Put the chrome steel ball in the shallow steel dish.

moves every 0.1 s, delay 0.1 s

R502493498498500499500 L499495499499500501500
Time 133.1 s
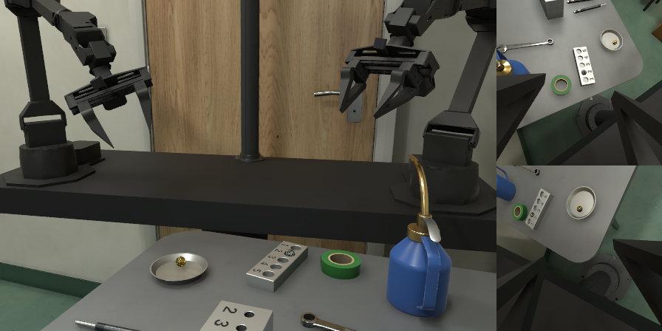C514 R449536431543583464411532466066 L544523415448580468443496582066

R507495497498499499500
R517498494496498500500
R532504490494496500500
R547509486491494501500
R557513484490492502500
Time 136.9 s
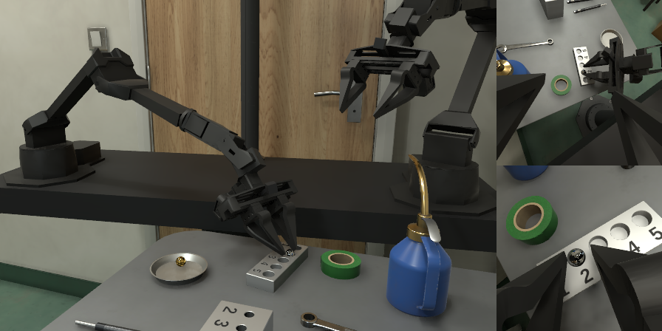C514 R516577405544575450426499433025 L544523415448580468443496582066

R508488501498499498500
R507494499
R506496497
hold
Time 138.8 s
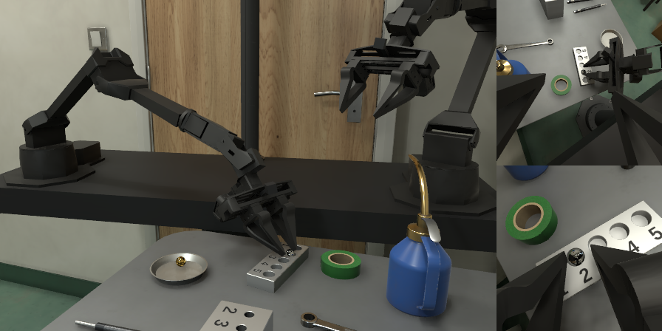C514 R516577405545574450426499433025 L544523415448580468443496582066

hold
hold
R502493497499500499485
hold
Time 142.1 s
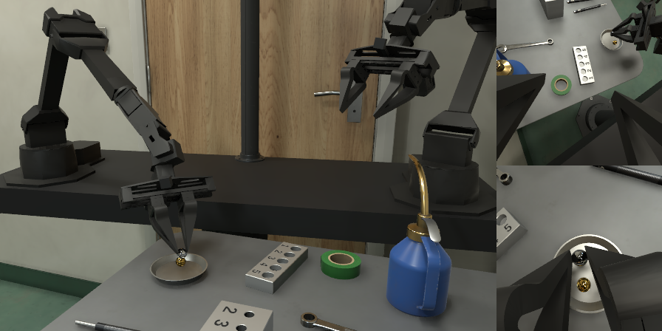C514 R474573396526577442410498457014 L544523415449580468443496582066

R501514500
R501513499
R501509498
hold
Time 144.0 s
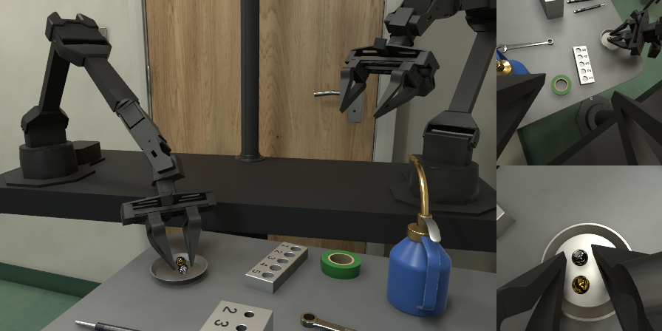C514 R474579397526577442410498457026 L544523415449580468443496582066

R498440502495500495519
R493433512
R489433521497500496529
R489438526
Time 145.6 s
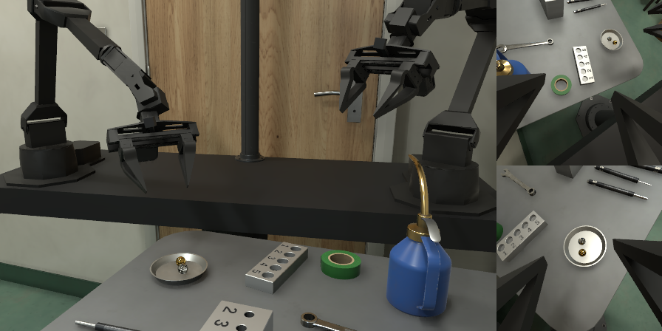C514 R467552410528575440410499456066 L544523415449580468443496582066

hold
hold
hold
hold
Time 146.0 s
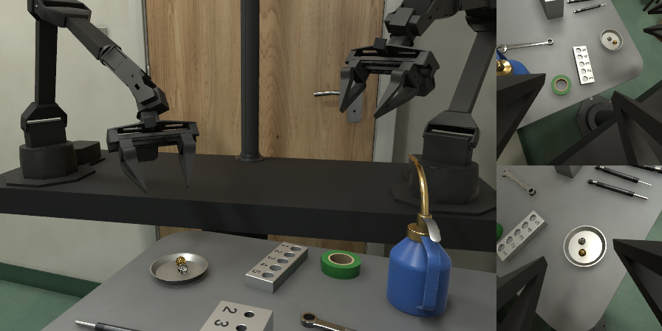C514 R467552410528575440410499456066 L544523415449580468443496582066

done
